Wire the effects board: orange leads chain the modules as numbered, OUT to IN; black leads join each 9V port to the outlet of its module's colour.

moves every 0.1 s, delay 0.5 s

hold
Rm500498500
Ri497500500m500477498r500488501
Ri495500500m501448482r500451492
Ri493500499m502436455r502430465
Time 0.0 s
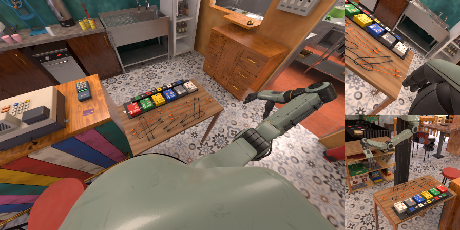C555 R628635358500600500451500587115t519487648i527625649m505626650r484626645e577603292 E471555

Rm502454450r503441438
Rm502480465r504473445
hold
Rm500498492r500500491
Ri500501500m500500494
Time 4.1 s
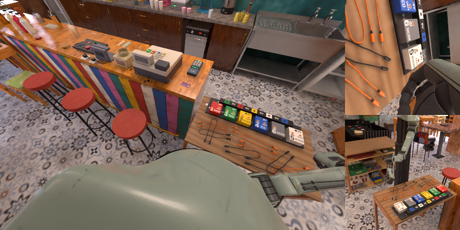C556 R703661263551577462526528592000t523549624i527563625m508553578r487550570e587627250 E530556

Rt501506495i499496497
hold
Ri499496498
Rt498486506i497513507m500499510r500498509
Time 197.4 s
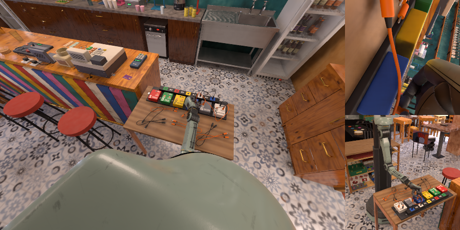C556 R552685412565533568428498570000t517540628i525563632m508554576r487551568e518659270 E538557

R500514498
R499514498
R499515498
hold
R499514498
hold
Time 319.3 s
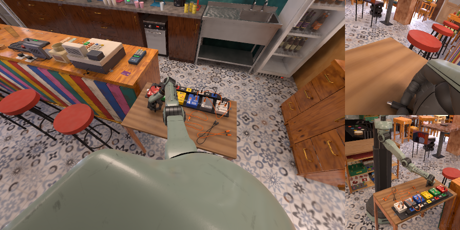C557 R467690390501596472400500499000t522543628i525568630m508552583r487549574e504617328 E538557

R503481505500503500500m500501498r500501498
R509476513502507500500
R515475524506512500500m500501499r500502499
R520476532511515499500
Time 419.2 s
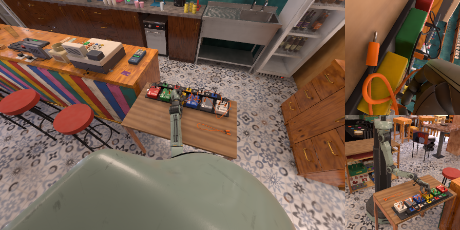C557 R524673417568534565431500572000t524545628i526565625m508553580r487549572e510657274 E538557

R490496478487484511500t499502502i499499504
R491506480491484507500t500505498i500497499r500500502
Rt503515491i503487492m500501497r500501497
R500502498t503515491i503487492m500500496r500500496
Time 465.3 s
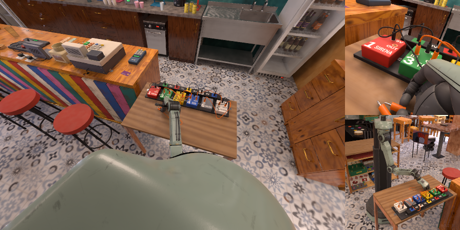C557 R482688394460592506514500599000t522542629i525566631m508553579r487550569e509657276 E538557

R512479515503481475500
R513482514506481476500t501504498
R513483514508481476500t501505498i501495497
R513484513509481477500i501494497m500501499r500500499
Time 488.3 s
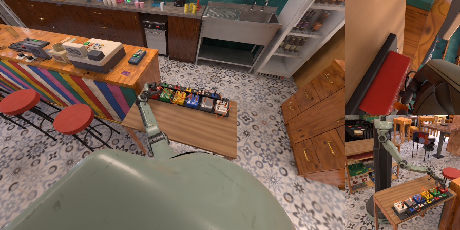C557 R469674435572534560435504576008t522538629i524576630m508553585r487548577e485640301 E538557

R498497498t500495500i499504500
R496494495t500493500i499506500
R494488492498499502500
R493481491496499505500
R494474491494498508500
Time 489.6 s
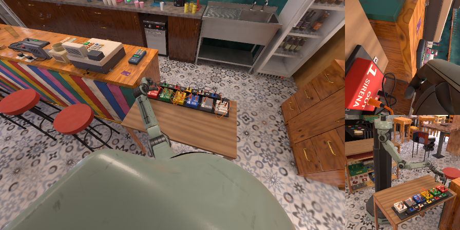C557 R466658427561555557431501572023t522527628i522586630m507553590r486548580e487643298 E538557

R543490457508512509500
R542490457509512509500
R540491459509511508500
R536492463509510506500
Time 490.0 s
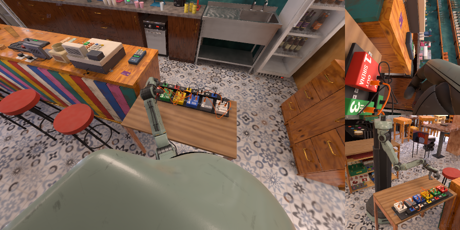C557 R480650412553566554438487577023t522527628i522586630m507553590r486548580e495650289 E538557

R527495473507508504500
R517497484504506502500
R508499493
hold
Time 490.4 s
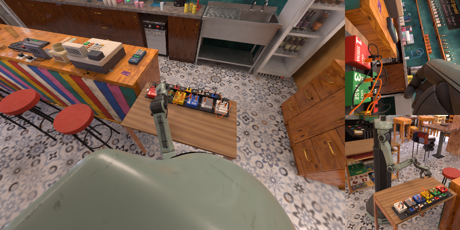C557 R498646393551567554454468583023t522527628i522586630m507553590r486548580e504659270 E538557

hold
hold
hold
hold
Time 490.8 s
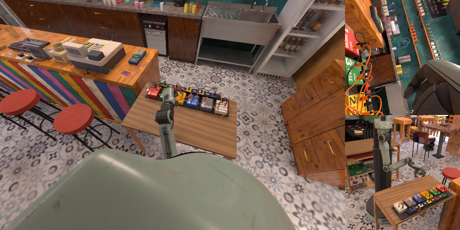C556 R508643383552565555464458583023t522527628i522586630m507553590r486548580e508662256 E538557

hold
hold
hold
hold
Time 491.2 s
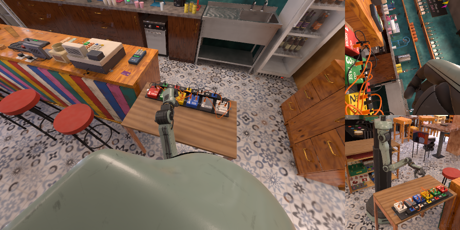C557 R508643382553565555464459584023t522527628i522586630m507553590r486548580e509662255 E538557

hold
hold
hold
hold
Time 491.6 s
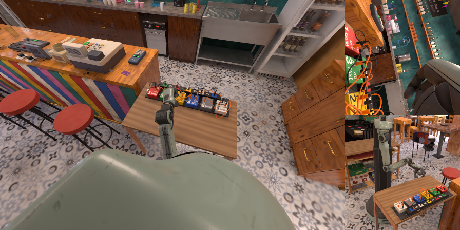C557 R508643382553565555464459584023t522527628i522586630m507553590r486548580e509662255 E538557

hold
hold
hold
hold
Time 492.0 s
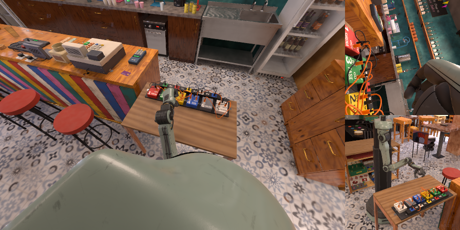C557 R508643382553565555464459584023t522527628i522586630m507553590r486548580e509662255 E538557

done
